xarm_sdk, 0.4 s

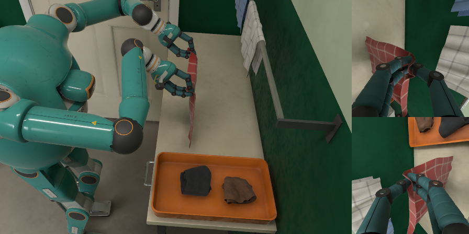R 513 33 1081, 78 -1 -62, -62 -1 -78, 0, tips 0 -5 146, 12 2 146, -12 1 147. L 517 244 1091, 79 -1 -61, 61 0 79, 0, tips 0 4 146, 12 -4 146, -12 -2 147. Base. Camera 481 -742 1760, -1 69 -72, 100 5 4
right.set_servo_cartesian([512.8, 32.7, 1080.8, -128.5, -0.5, -90.0])
right.set_gripper_position(0)
right.move_thumb(0.0, -5.3, 146.0)
right.move_index(11.5, 1.6, 146.3)
right.move_middle(-11.5, 1.2, 146.7)
left.set_servo_cartesian([517.0, 244.5, 1090.7, 127.4, 0.1, 89.7])
left.set_gripper_position(0)
left.move_thumb(0.0, 3.7, 146.1)
left.move_index(11.5, -4.1, 146.1)
left.move_middle(-11.5, -2.2, 147.2)
base.move(0.0, 0.0, 0.0)

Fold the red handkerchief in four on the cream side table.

right.set_servo_cartesian([507.8, 31.5, 1080.8, -128.5, -0.5, -90.0])
right.move_thumb(0.0, 18.6, 132.4)
right.move_index(11.5, -15.2, 137.3)
right.move_middle(-11.5, -17.2, 136.8)
left.set_servo_cartesian([511.0, 244.4, 1088.7, 127.4, 0.1, 89.7])
left.move_thumb(0.0, -20.2, 131.9)
left.move_index(11.5, 12.5, 137.6)
left.move_middle(-11.5, 16.7, 137.2)
base.move(0.1, 0.0, 0.0)
